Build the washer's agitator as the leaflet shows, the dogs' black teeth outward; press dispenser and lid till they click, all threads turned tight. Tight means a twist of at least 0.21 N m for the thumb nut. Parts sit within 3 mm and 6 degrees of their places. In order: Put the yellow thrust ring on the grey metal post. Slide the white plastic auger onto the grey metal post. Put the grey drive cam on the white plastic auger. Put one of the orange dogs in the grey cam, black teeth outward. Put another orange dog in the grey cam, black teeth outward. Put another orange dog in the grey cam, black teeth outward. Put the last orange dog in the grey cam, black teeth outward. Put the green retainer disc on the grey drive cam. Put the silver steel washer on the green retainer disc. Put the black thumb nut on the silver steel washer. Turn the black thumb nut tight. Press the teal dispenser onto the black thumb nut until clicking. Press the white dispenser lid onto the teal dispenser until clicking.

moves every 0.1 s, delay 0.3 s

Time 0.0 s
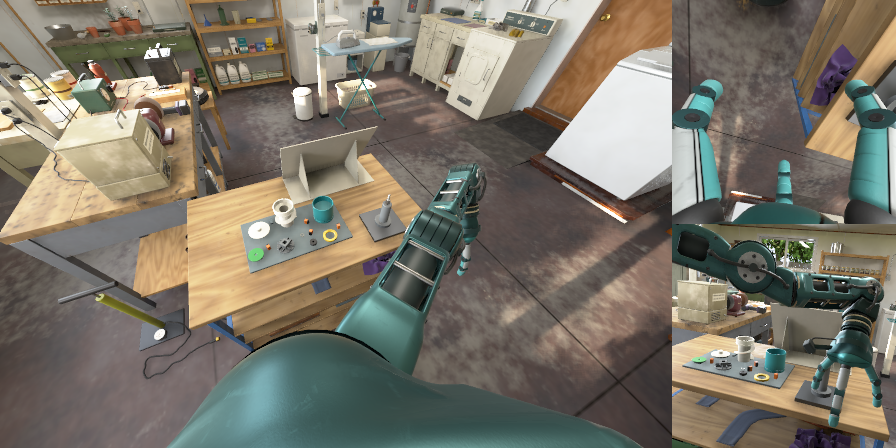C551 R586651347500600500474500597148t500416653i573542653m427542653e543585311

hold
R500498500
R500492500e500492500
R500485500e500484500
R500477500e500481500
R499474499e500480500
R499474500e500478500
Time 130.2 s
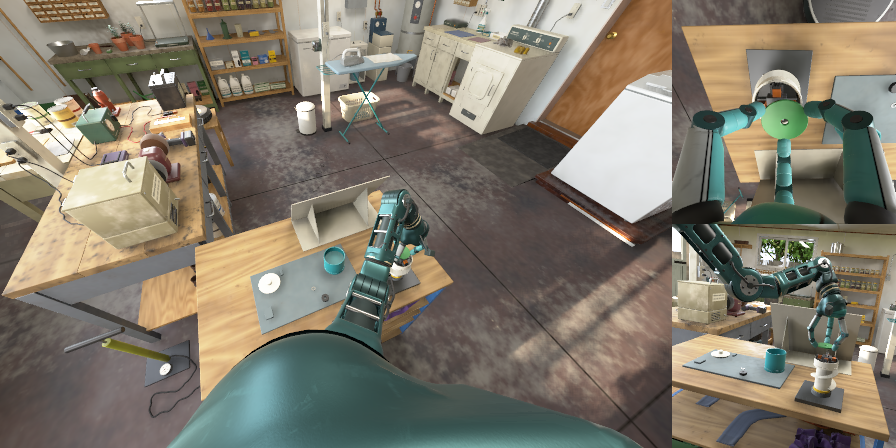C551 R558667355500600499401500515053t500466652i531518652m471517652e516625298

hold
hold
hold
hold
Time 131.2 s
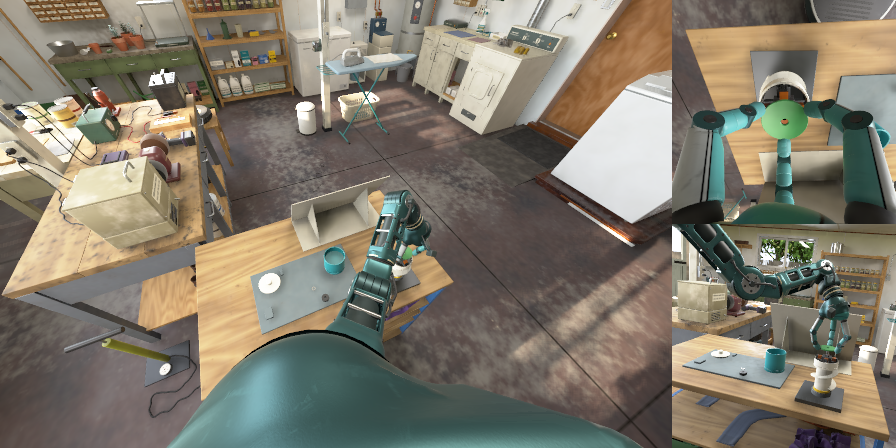C551 R560669356501600499401501516053t500466652i531518652m471517652e517624299

R500506499
hold
R500501500
hold
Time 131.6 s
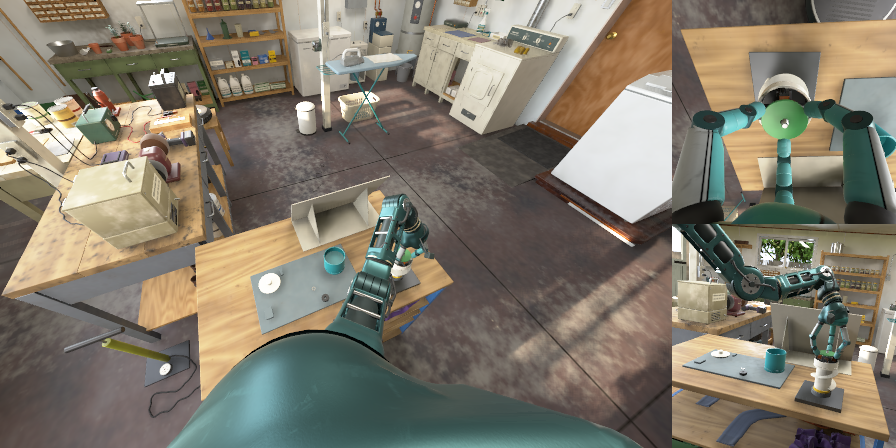C551 R560673356501600498401501516053t500466652i531518652m471517652e517624299

hold
hold
Rt500504499i495496499m505498499
Rt500501500i498499500m502499500
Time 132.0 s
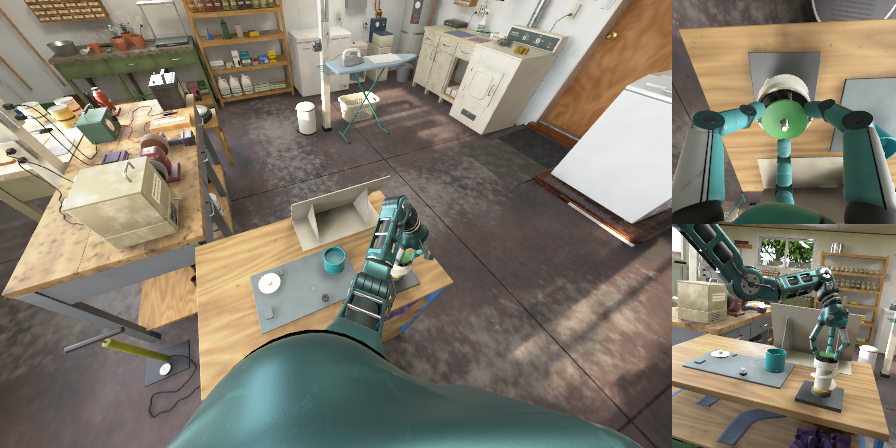C551 R560674356501600498401501516053t500466652i531518652m470517652e517625299

Rt500499500i501500500m499500500
Rt500499500i501501500m499501500
Rt500498500i502501500m498501500
Rt500498500i502501500m498501500
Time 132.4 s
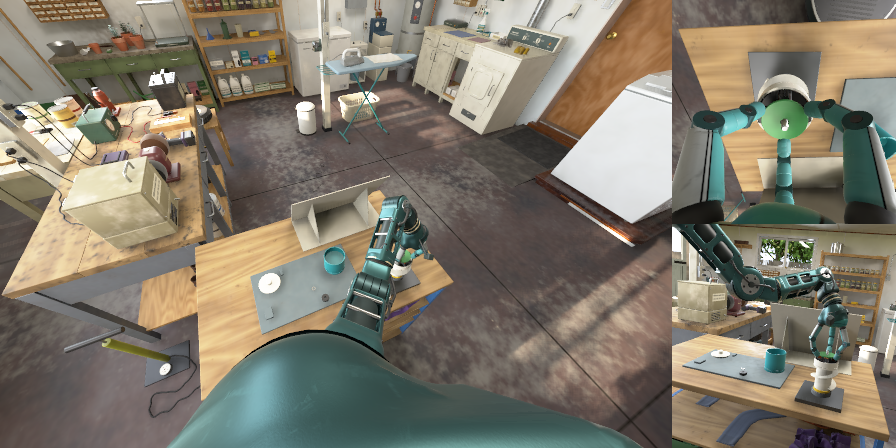C551 R560674356501600498401501516053t500466652i531518652m470517652e517625299

Rt500495500i504502500m495503500
Ri503502500m495503500
Ri502501500m495503500
hold
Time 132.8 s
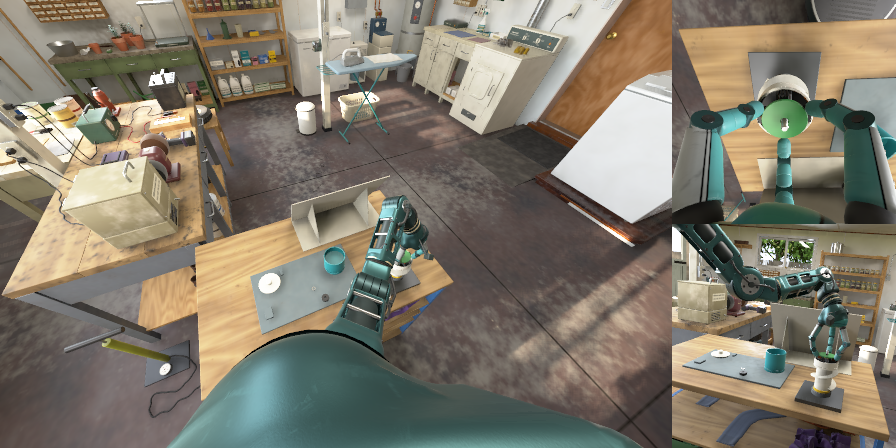C551 R560674356501600498401501516058t500463653i533519653m469518652e517625299

R500498500m498501500
R500490500m501500500
R500482500
R499480500
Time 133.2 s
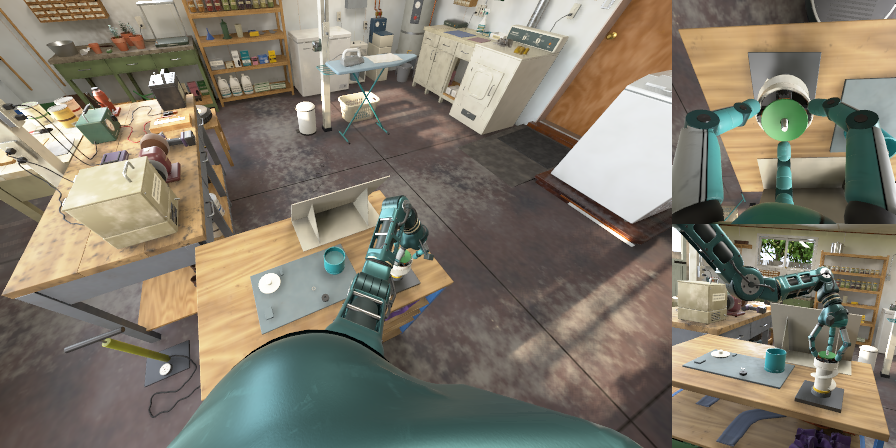C551 R560674356501600498401501516066t500459653i536521653m463521652e517625299

R499485500
R500492500
hold
hold
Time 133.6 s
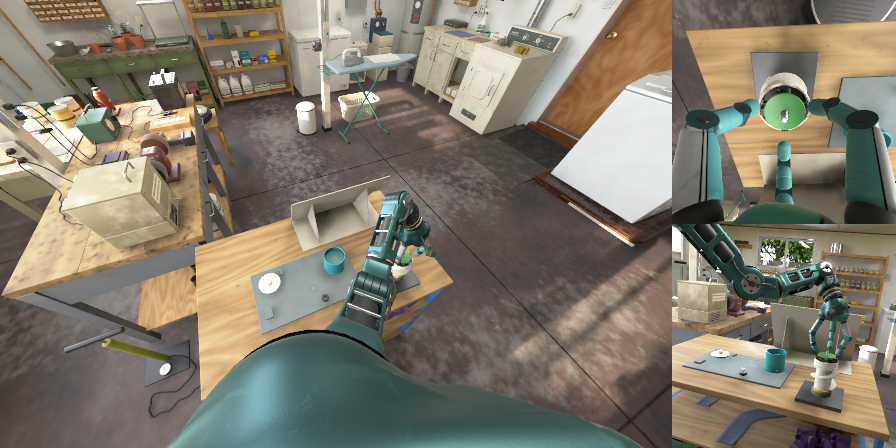C551 R559668355501600498401502516066t500459653i536521653m464521652e517624299

R500500500
hold
hold
Rt500497501i502501501m499501501
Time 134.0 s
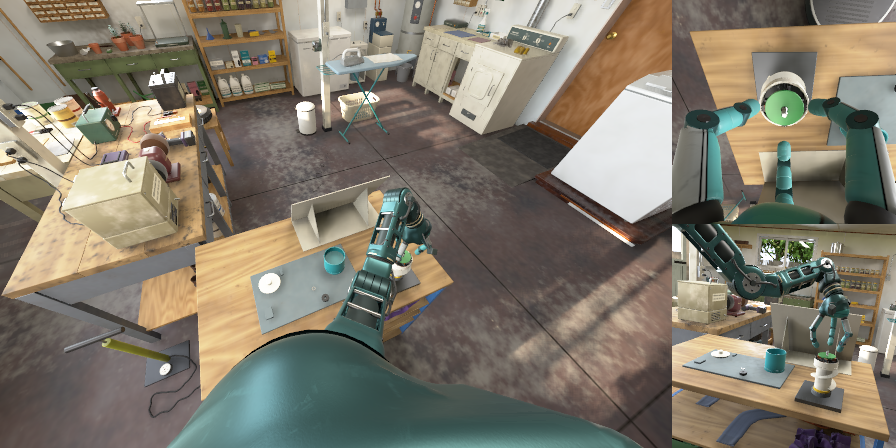C551 R560666355501600498401502516066t500459653i536521653m464521652e517624300

Rt500487503i511506503m490506503
Rt500472503i524514503m476514503
Rt500465500i532518500m469518500
Rt500471497i527516497m473516497
Rt500483496
Rt500492498
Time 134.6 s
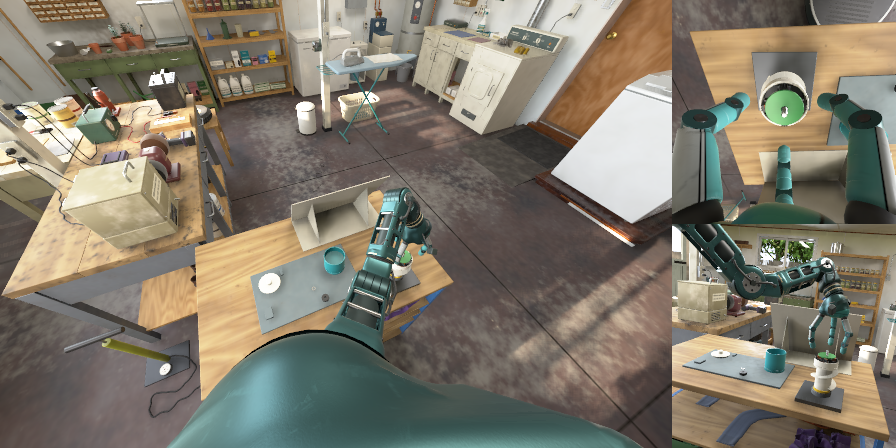C551 R560666355501600498401502516104t500439656i552530656m448530656e517624300

hold
Rt500499500
hold
R495499499500498501500t500509500i495497500m505497500
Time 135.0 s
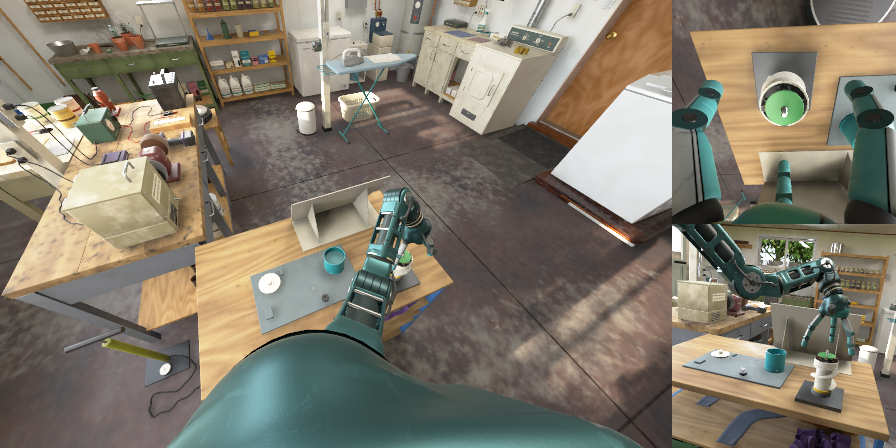C551 R560666355501600498401502516148t500415653i573542653m427542653e517624300

R486497498500495501500t500513500i490494500m510494500
R473496497500491501500m510494500
R459495495500487501500t500508499i492495499m509495499
R447496491500482501500t500505499i492495499m509495499
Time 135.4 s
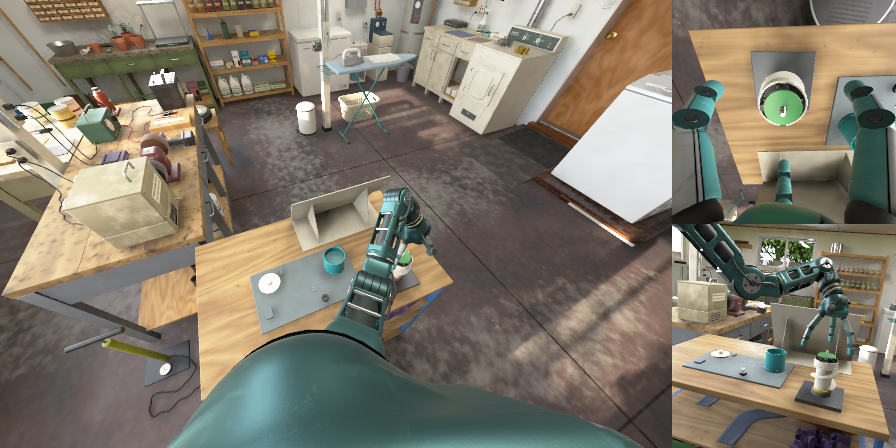C551 R558666355500600498401501514144t500420653i570540653m430540653e517624299

R439498488500478501500t500505500i491495500m510494500
R436501486500477501500t500506500i490494500m511494500
R435503486500476501500t500507500i490494500m511494500
R435507486500475500500t500508500i490494500m510494500
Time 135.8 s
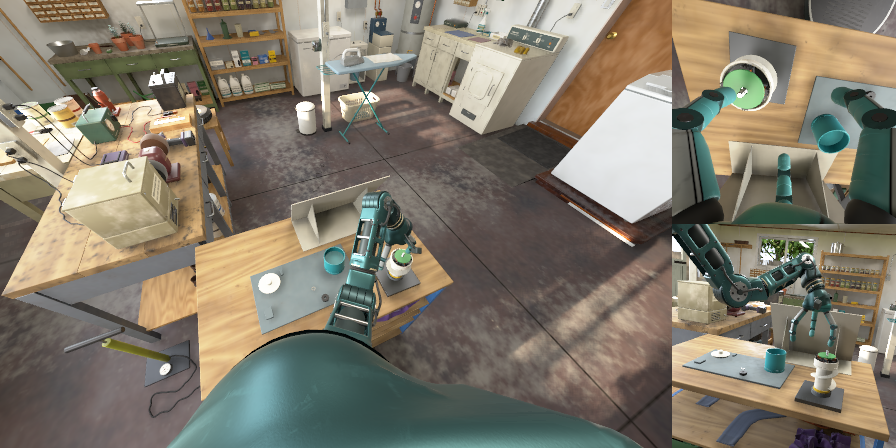C551 R541664353500600498400500494118t500431652i558533653m443533652e509630294

R435511487500475500500t500508500i490494500m511494500
R436515488500476501500t500508500i490494498m511494496
R437519489500477501500t500508500i490494494m510494492
R440526490500479501500t500509500i490494489m510494487
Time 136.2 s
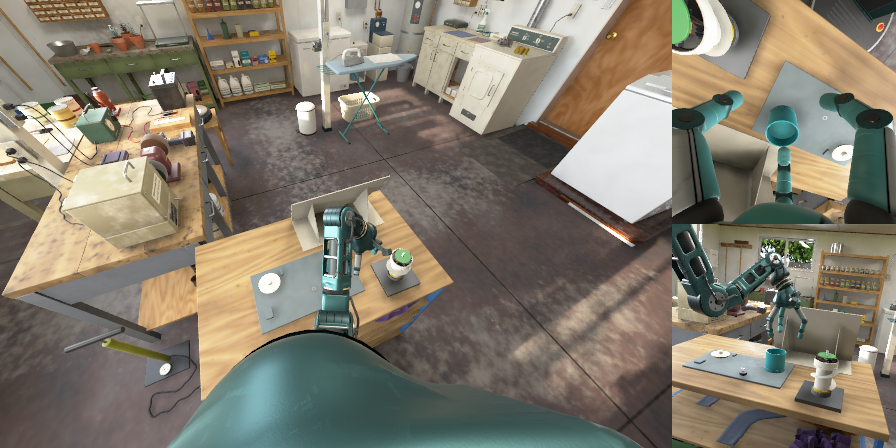C551 R514666347501600499408501460094t500440652i546527653m455526652e497638284

R445535492501481501500t500510499i489494486m510494488
R455544494501484501500t500512494i490494490m510494492
R468551495500489501500t500512489i490494494m509495496
R480551495500493501500t500512486i491495498
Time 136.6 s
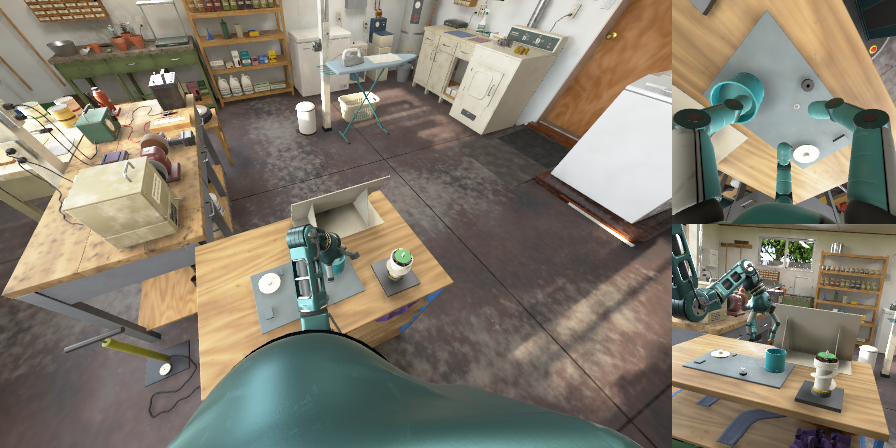C551 R489675343501600499426500433065t500450652i533519645m469518642e489643274

R490546496t500512490i495497499m505497499
R497537497501499501500t500509495i496497500m504497500
R500526499t500507498i496498500m504498500
R501515499t500505499
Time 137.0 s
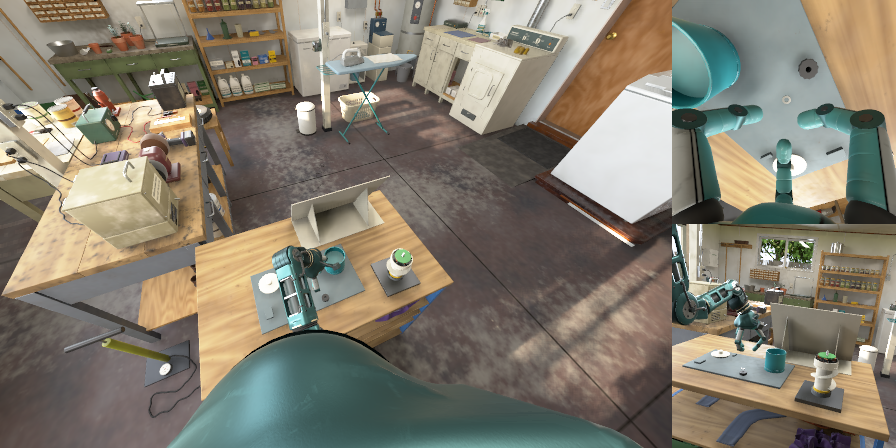C551 R476695341501600500436500423038t500467640i521512636m479512636e487645266

R501507500500500501500t500505500
Rt500501500
Rt500502499i497498498m503498498
Rt500502500i500500501m500500501
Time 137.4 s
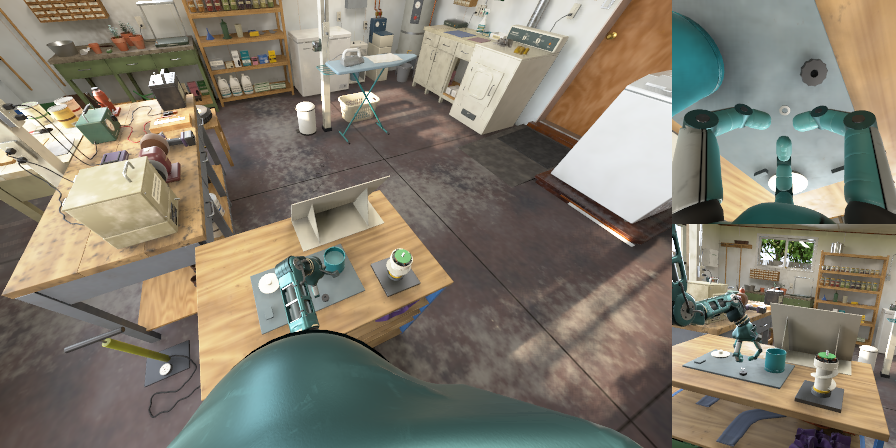C551 R476704340500600500437500423026t500476636i517510636m483510636e487646265

Rt500501500i499499500m501499500
Rt500503499i497498498m503498498
Rt500501500i500500499m500500499
Rt500502501i502501501m499501501
Rt500501501
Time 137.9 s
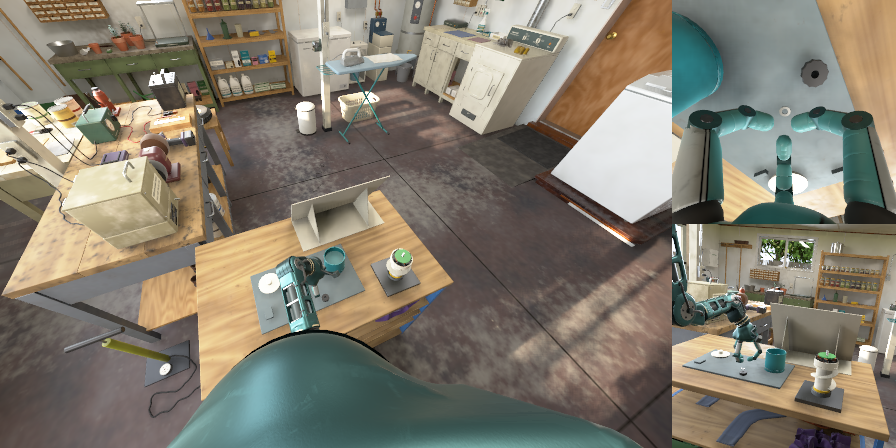C551 R476705340500600500437500422022t500478636i516509636m484509636e487646265

hold
R500505500
R500513499
R500518499
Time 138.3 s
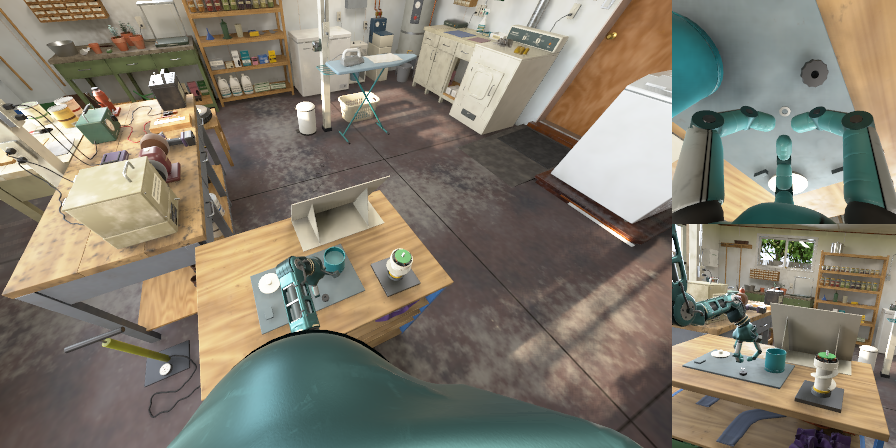C551 R476705340500600500437500423021t500480636i516509636m484509636e487646264

R500520499
R500516500
R500509500
hold
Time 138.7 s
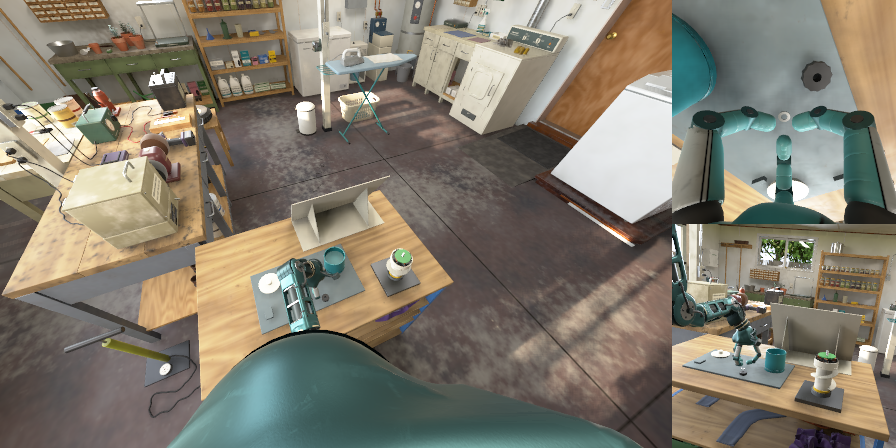C551 R476709340500600500437500423022t500481636i517510637m484509637e487646265

R500501500
hold
hold
Rt500505500i496497500m504498500
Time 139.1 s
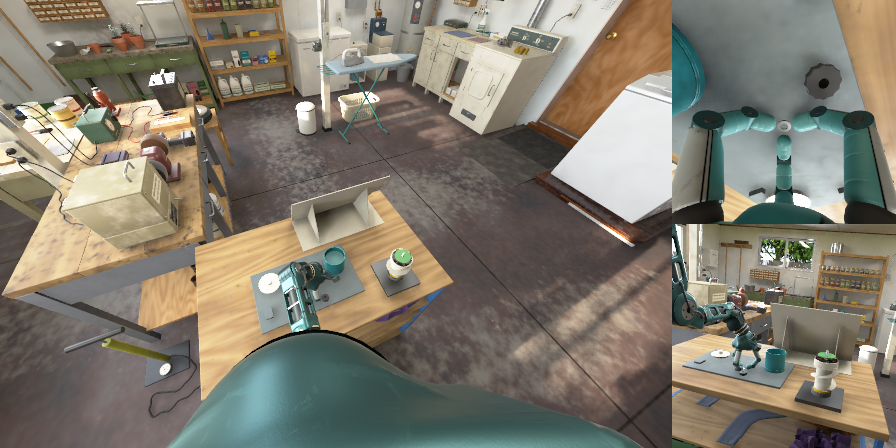C551 R476713340500600500437500422022t500481636i517510637m484509637e487645265

hold
Rt500505500m504497500
Rt500504500i496498500m504498500
R500502500t500504500i496498500m504498500
Rt500504500i496498500m504498500
Rt500500499i498499498m502499498
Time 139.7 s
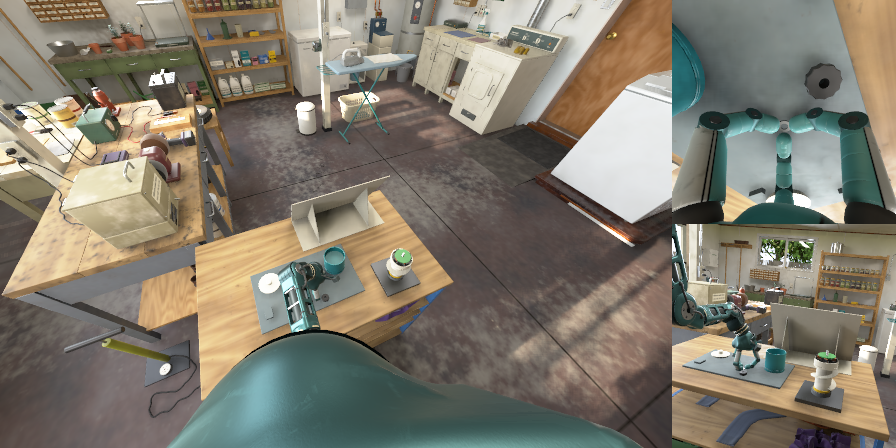C551 R476713340500600500437500422013t500486636i513508636m487507636e487645265

R500502500t500502497i495497496m505497496
hold
R500501500
Ri496497497
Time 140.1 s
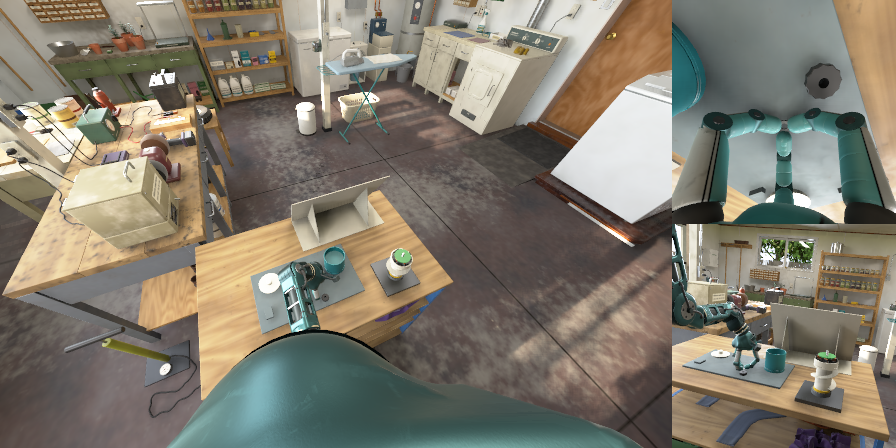C551 R476713341500600500437500422010t500487637i512507637m489507637e487645266

hold
hold
R500491500
R502480501500501500500
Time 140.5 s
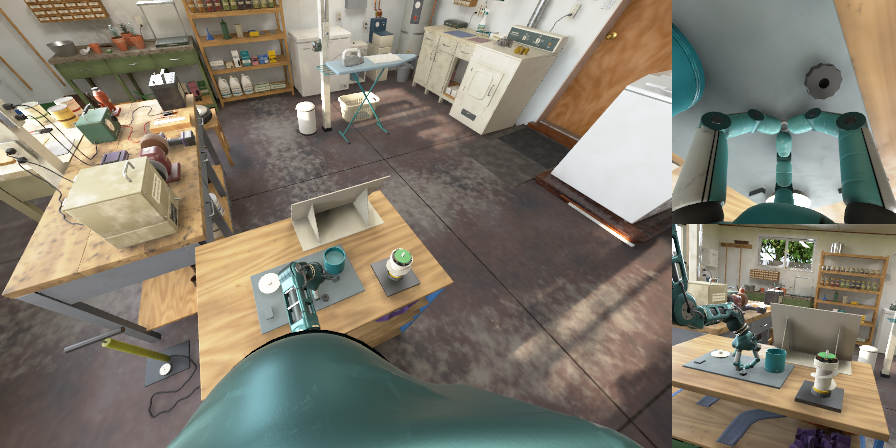C551 R476713340500600500437500422010t500487636i512507636m489507636e487645265

R510467504500503499500
R521460506500506499500
R536458509500510499500
R547461510500514500500
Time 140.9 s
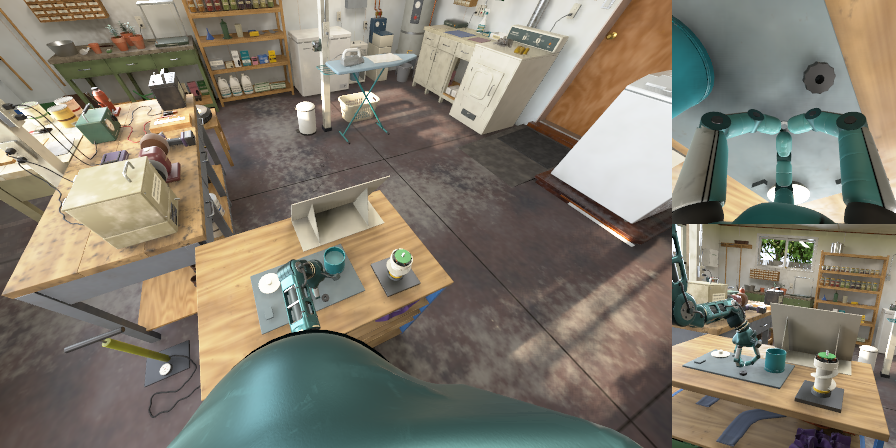C551 R477708340500600500436500423010t500487636i512507636m489507637e487646264

R554464511500516500500
R557467511500517500500
R559470510499518499500
R559472510499519500500
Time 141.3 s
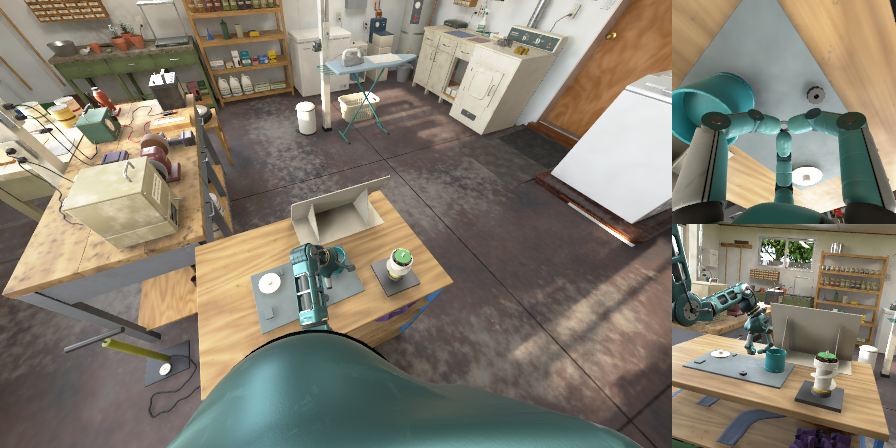C551 R492692344500600500425500434010t500487636i512507636m489507636e490645267

R560475510500519500500
R561479511500519500500
R563482512500519499500
R562485513500519499500
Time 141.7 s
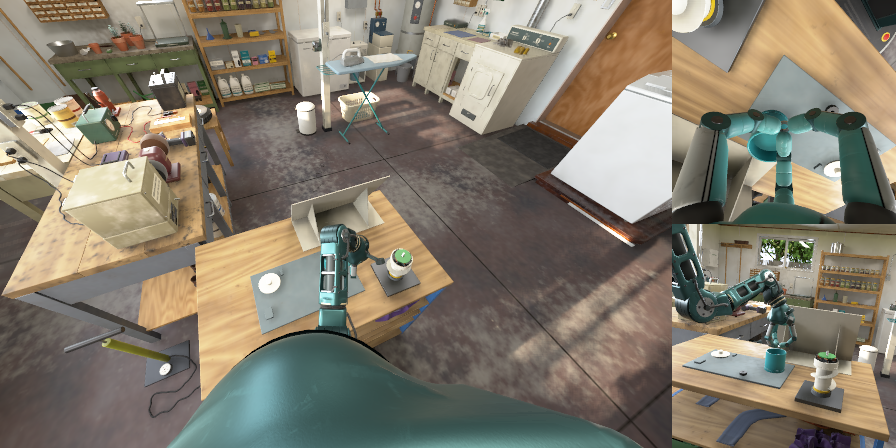C551 R516679348499600500411499455010t500487636i512507636m489507636e496642276

R557488512500517500500
R550490510500515500500
R541493508500512499500
R532495506500509499500
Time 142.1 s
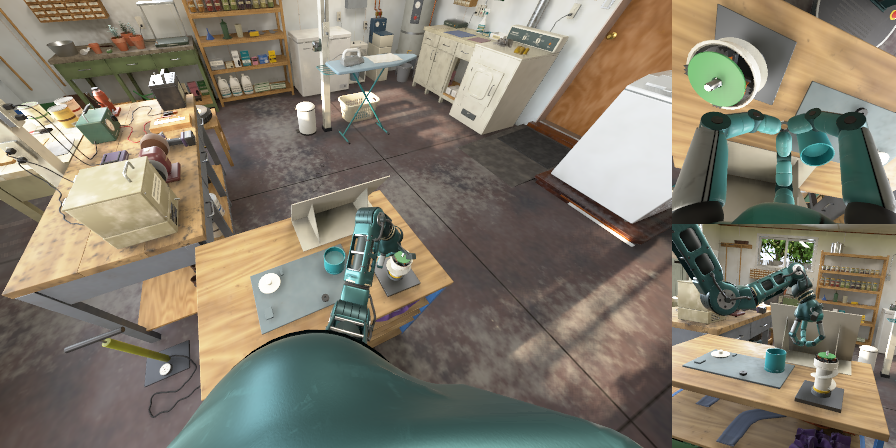C551 R541673352499600500402499481010t500487636i512507636m489507636e506636287

R520497503500506499500
R511498502500504499500
R505499501
hold
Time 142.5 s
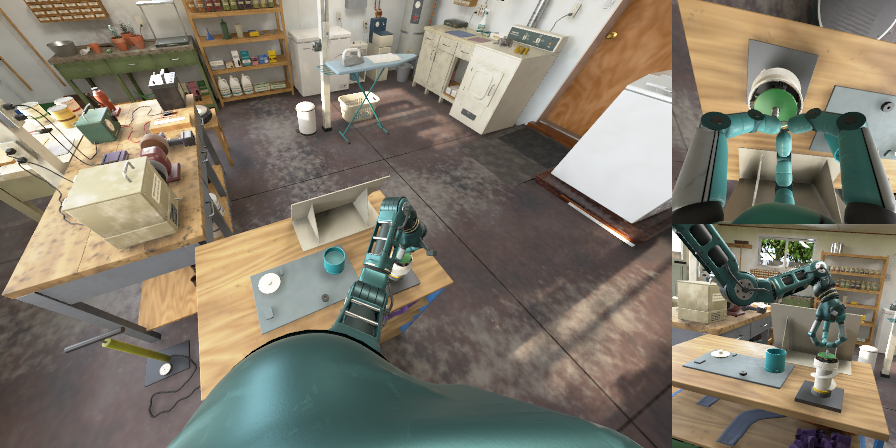C551 R557670355499600500400499496010t500487636i512507636m489507636e515628295

hold
hold
hold
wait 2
R500505500
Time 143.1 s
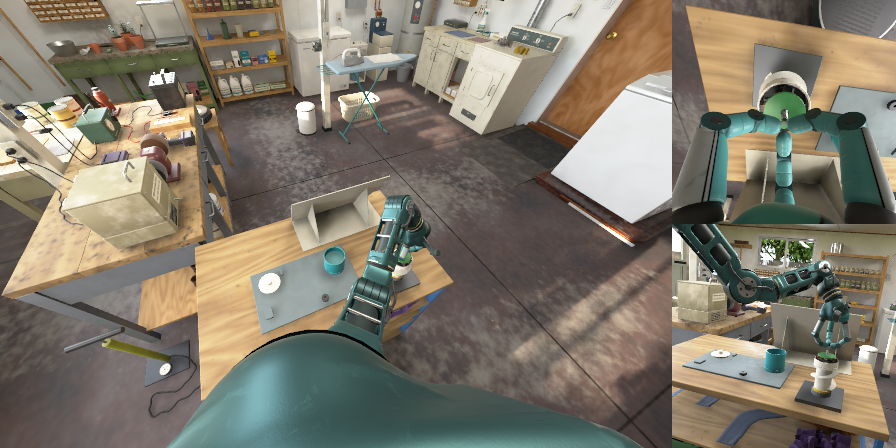C551 R559670356500600500400500499010t500487636i512507636m489507636e517627296

R500509500
R499510500
R499507500
R500507500
R500509500t500502500
R500512500
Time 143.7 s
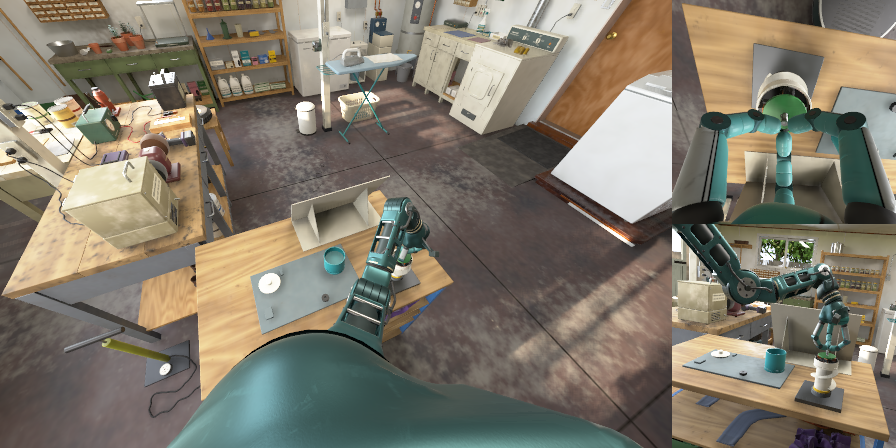C551 R559672356500600500400500499010t500487636i512507636m489507636e517627296

R500514500
Ri497498501
hold
hold
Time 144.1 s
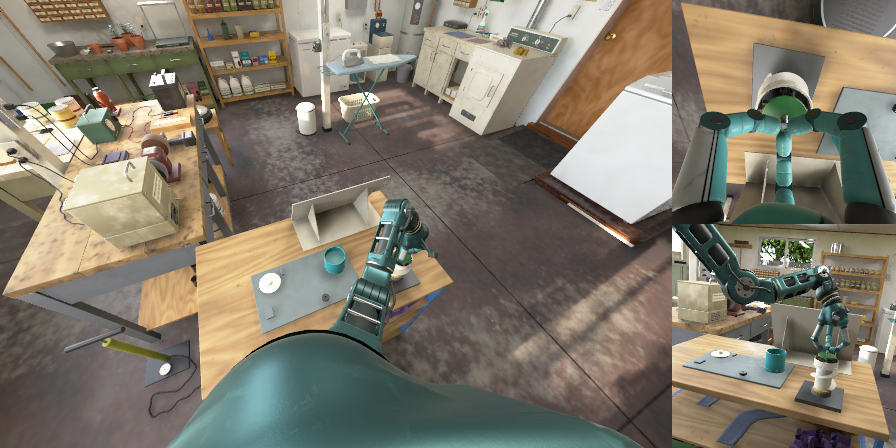C551 R560673357500600501400500499010t500487635i512507634m489506636e517627297

Rt500502499i497497498m501499500
R500500499t500502498i496498498m501499500
Rt500500499i499499499m499501501
Rt500496500i503502500m495503501
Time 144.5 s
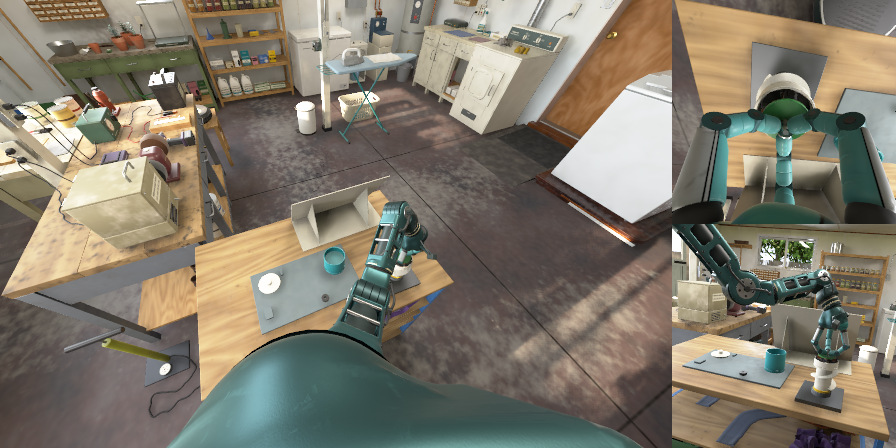C551 R559677356500600500400500499006t500488636i511506636m492505634e516627295

Rt500494501i506503501m493504502
Rt500494501i506503501
Ri504502501m496502501
R500499500
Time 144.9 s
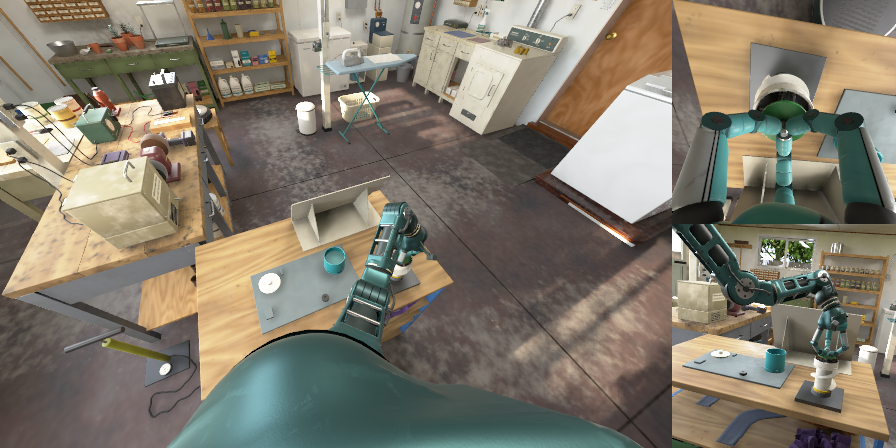C551 R559677356500600500400500499007t500487635i511506635m491505635e516628295

R500494500m498501501
R500487500
R500482500
R500482500
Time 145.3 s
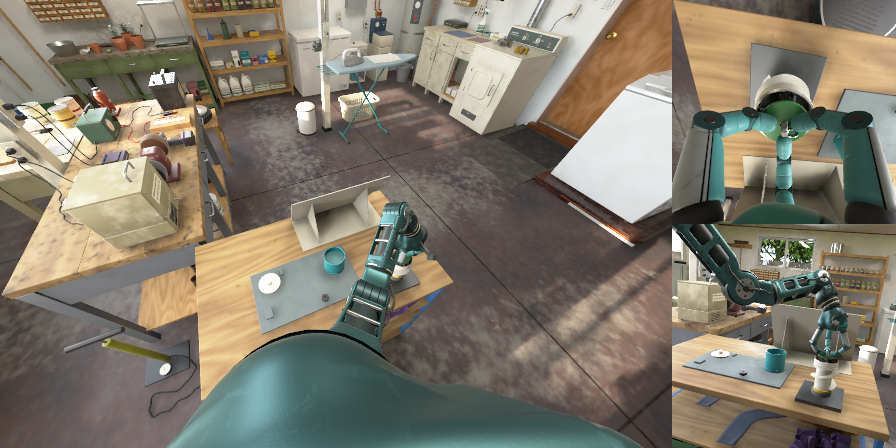C551 R559677356500600500400500499020t500482636i516509636m485509636e516628296

R500486500
R499490500
hold
hold
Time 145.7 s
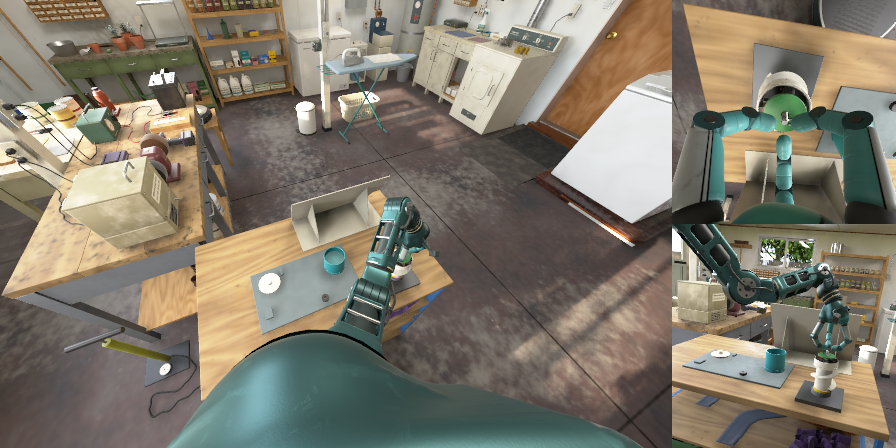C551 R559670356500600500400500499021t500481636i516509636m484509637e517627296

hold
hold
hold
R500508500
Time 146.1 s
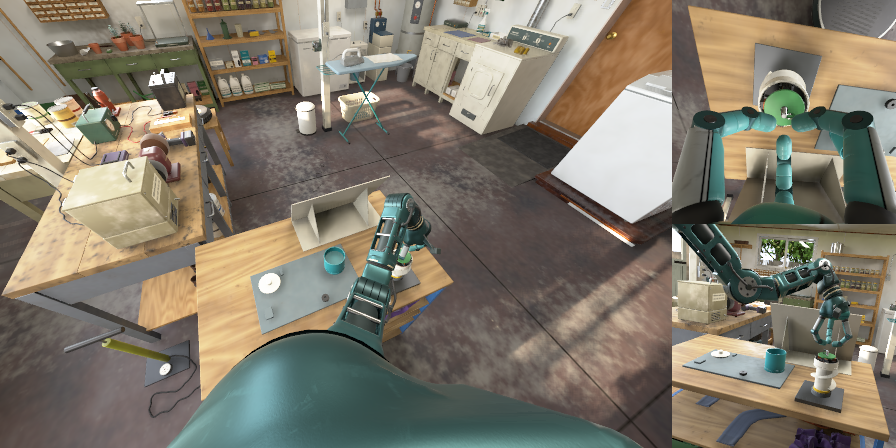C551 R559668356500600500400500499021t500481636i516509636m484509637e517626297

R499515501
R498516503
R498511505
R498505506
R498500505500499500500
R498491504501496500500
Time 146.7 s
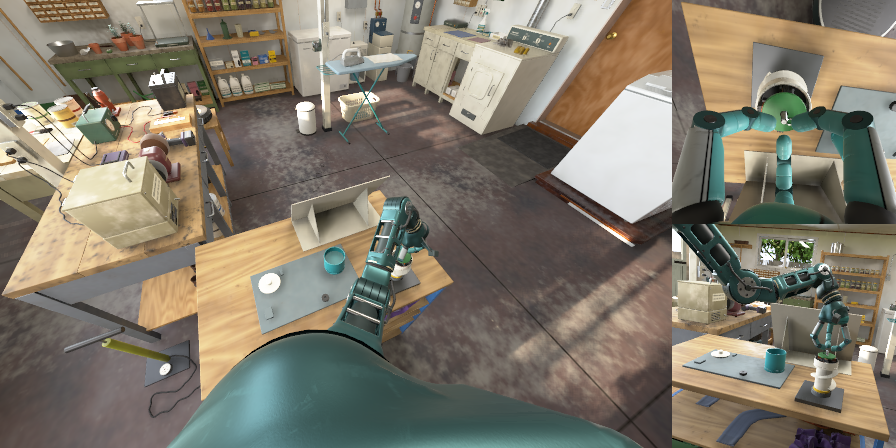C551 R559672356500600500400500499021t500481636i516509636m484509637e517627296

R498485501501491500500
R497486498500479500500
R496491497500470500500
R496496497500471500500
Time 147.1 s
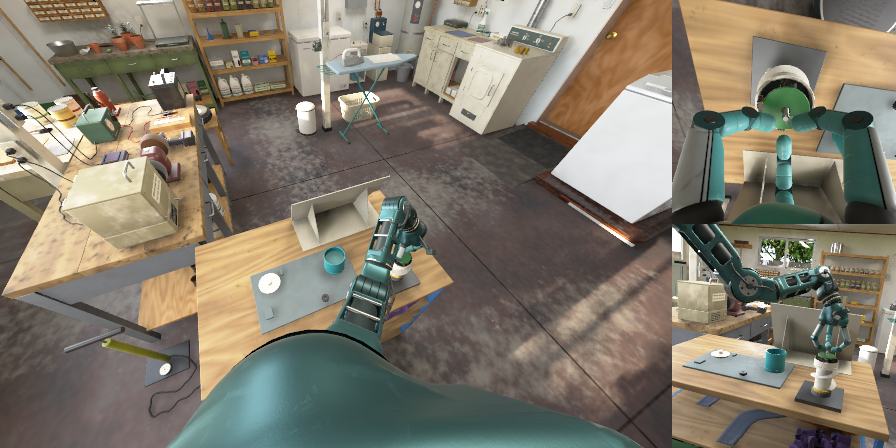C551 R558673358500600500400500497021t500481636i516509636m484509637e516626297

R497497498500479500500
R499498499500488500500
hold
R500500500
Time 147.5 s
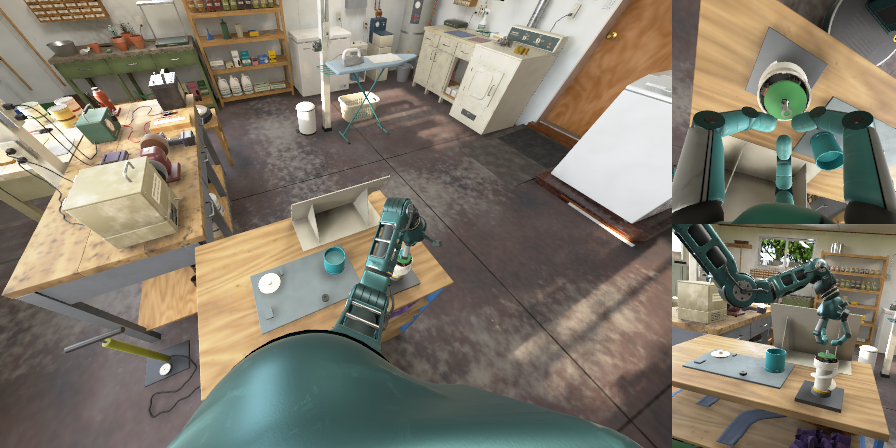C551 R557668358500600500407500463021t500481636i516509636m484509637e516630293

R500500500500500500500
hold
hold
hold
